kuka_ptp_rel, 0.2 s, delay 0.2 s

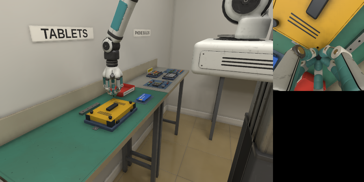R joints 4 52 99 0 29 15, 592 -33 85, 0 0 -100, 95 -32 0, 8, tips 0 -14 146, 13 -3 146, 6 10 146, -7 9 146, -12 -4 143. Torso joints 866. Base. Camera 105 640 401, 43 -83 -35, -89 -46 1

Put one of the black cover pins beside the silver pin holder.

PTP_REL {A1 -1.61, A2 4.30, A3 -9.10, A4 0.01, A5 4.80, A6 1.60}
GRIP(26.2)
SET_middle({middle_x 1.3, middle_y -0.5, middle_z 0.4})
